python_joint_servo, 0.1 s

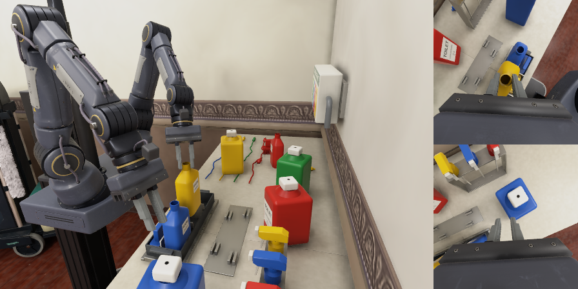R joints -57 21 -80 115 3 32 -3, 438 -341 252, 35 -13 -93, -35 -94 0, 20. L joints -33 25 2 116 -5 28 -29, 385 -51 242, 19 -42 -89, -91 -41 1, 26. Torso joints 583. Base. Camera 707 -747 593, -28 89 -35, 96 28 -4
right.servo_j([-0.987, 0.359, -1.391, 2.008, 0.056, 0.550, -0.046])
right.gripper.move(0.020)
left.servo_j([-0.575, 0.436, 0.027, 2.018, -0.091, 0.480, -0.501])
left.gripper.move(0.026)
torso.move(0.583)
base.move(0.000, 0.000, 0.000)

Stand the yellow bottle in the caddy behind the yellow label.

left.servo_j([-0.572, 0.448, 0.026, 2.025, -0.093, 0.461, -0.502])
left.gripper.move(0.018)
